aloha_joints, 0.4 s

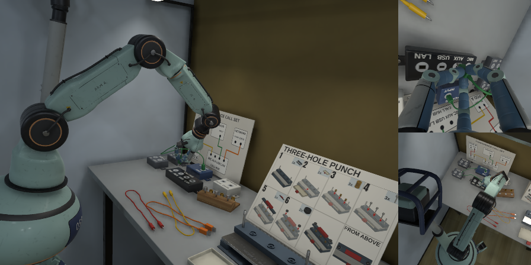R joints -21 38 89 34 61 -103, 415 306 126, -34 44 -83, -13 85 50, 5, tips 0 -9 144, 11 4 146, -11 4 146. Torso joints 257. Base. Camera 242 -911 539, 19 95 -23, 98 -18 7
[-0.359, 0.661, 1.556, 0.587, 1.059, -1.804, 0.04, 0.000, -0.009, 0.144, 0.011, 0.004, 0.146, -0.011, 0.004, 0.146, 0.257, 0.000, 0.000, 0.000]

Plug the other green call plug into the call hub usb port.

[-0.306, 0.731, 1.548, 0.743, 0.969, -2.174, 0.05, 0.000, -0.002, 0.140, -0.017, -0.003, 0.128, 0.016, -0.003, 0.129, 0.257, 0.000, 0.000, 0.000]
